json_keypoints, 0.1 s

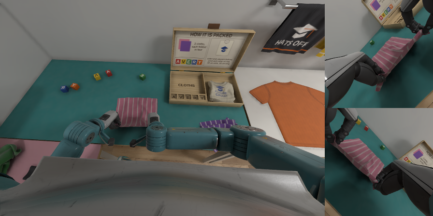R 334 61 846, 5 1 -100, 99 14 5, 0, tips 15 43 122, 20 55 124, 4 54 123. L 333 243 845, 5 -1 -100, -99 13 -5, 0, tips 16 -38 125, 23 -50 126, 3 -47 125. Base. Head 3 60. Camera 112 4 1418, 50 3 -87, 6 -100 0
{"right": {"points": [327.3, 59.1, 965.4, 323.7, 59.1, 845.0, 343.5, 62.0, 846.1], "thumb": [15.1, 42.6, 121.8], "index": [20.4, 54.8, 124.1], "middle": [4.2, 53.9, 123.0]}, "left": {"points": [327.2, 244.2, 964.6, 323.4, 244.5, 844.3, 343.2, 241.9, 845.3], "thumb": [15.5, -37.5, 125.0], "index": [22.5, -49.9, 125.6], "middle": [3.4, -47.1, 124.6]}, "base": [0.0, 0.0, 0.000], "head": [0.056, 1.048]}

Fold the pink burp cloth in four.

{"right": {"points": [339.1, 59.7, 977.5, 333.4, 59.7, 857.2, 353.2, 62.5, 857.9], "thumb": [16.4, 50.1, 118.9], "index": [20.0, 47.8, 121.1], "middle": [4.2, 54.6, 123.4]}, "left": {"points": [338.0, 244.8, 976.7, 332.1, 244.9, 856.5, 351.9, 242.5, 857.1], "thumb": [17.3, -56.5, 117.4], "index": [19.6, -36.4, 119.6], "middle": [4.1, -43.6, 122.7]}, "base": [0.0, -0.1, 0.000]}
